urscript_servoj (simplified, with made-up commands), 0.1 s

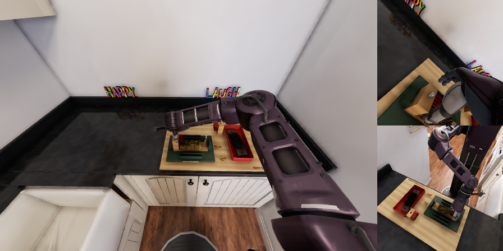R joints 95 12 -116 88 -125 65 -83, 570 21 137, 0 -3 -100, 100 -9 0, 70, tips 12 -3 105, 20 80 106, 5 80 106, -8 34 52, -18 33 48. Torso joints 807. Camera 133 -6 621, 71 -5 -70, -7 -100 0
servoj([1.6580, 0.2009, -2.0268, 1.5341, -2.1755, 1.1394, -1.4561])
rq_move(33)
set_thumb([0.012, -0.003, 0.105])
set_index([0.020, 0.080, 0.106])
set_middle([0.005, 0.080, 0.106])
set_ring([-0.008, 0.034, 0.052])
set_little([-0.018, 0.033, 0.048])
set_torso([0.807])

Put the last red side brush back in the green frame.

servoj([1.6942, 0.3067, -2.0300, 1.5417, -2.1460, 1.0865, -1.5546])
rq_move(37)
set_thumb([0.012, -0.002, 0.105])
set_ring([-0.008, 0.034, 0.054])
set_little([-0.017, 0.033, 0.049])
